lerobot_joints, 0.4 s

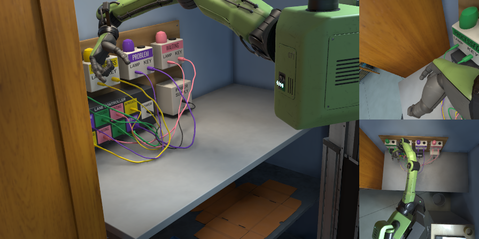R joints -41 118 55 86 164, 442 -460 1136, -37 79 -49, 86 10 -49, 49, tips 15 3 124, 15 91 126, 6 43 75, -10 40 66. Torso joints 704. Base. Camera 583 818 1455, -23 -90 -36, -96 27 -6
{"j1.pos": -41.2, "j2.pos": 118.3, "j3.pos": 55.2, "j4.pos": 86.4, "j5.pos": 163.8, "grip.pos": 51, "thumb_x.pos": 14.6, "thumb_y.pos": 2.8, "thumb_z.pos": 124.3, "index_x.pos": 14.8, "index_y.pos": 90.8, "index_z.pos": 125.5, "middle_x.pos": 6.5, "middle_y.pos": 43.4, "middle_z.pos": 74.5, "ring_x.pos": -10.0, "ring_y.pos": 40.3, "ring_z.pos": 65.8, "t1.pos": 704.4, "forward.pos": 0.0, "left.pos": 0.0, "turn_left.pos": 0.0}

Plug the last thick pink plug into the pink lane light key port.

{"j1.pos": -41.1, "j2.pos": 118.2, "j3.pos": 55.1, "j4.pos": 86.6, "j5.pos": 163.7, "grip.pos": 51, "thumb_x.pos": 15.5, "thumb_y.pos": 2.7, "thumb_z.pos": 124.2, "index_x.pos": 14.8, "index_y.pos": 90.8, "index_z.pos": 125.6, "middle_x.pos": 6.5, "middle_y.pos": 43.4, "middle_z.pos": 74.6, "ring_x.pos": -10.1, "ring_y.pos": 40.0, "ring_z.pos": 65.3, "t1.pos": 704.4, "forward.pos": 0.0, "left.pos": 0.0, "turn_left.pos": -0.8}
